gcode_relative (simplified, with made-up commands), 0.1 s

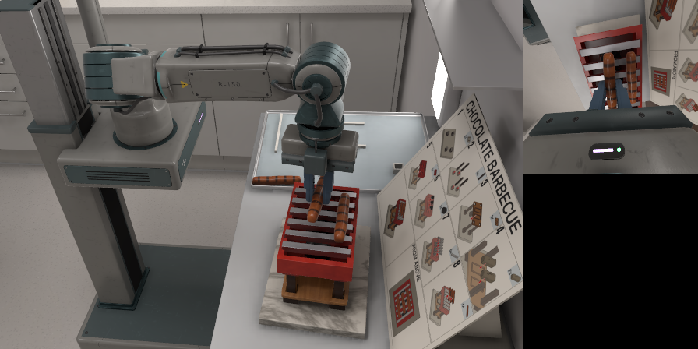R 513 -401 1075, 0 1 -100, 99 -16 0, 17. Base. Camera 521 -1031 1637, -12 76 -63, 99 12 -5

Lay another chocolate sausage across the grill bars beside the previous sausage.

G91 G1 X0.7 Y-2.2 Z-3.4 A0.0 B0.0 C0.8 S0.0
